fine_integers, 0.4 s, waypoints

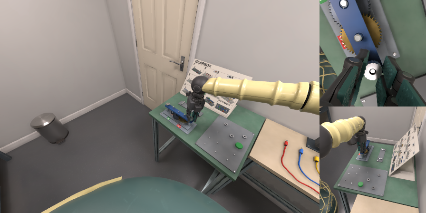R 614 206 95, 2 1 -100, 69 -72 0, 22. Camera 115 51 642, 57 45 -69, 63 -78 0
61411,20594,9525,-29064,-11739,-319,2246

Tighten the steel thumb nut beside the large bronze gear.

61374,20647,9510,-31294,1057,-259,0
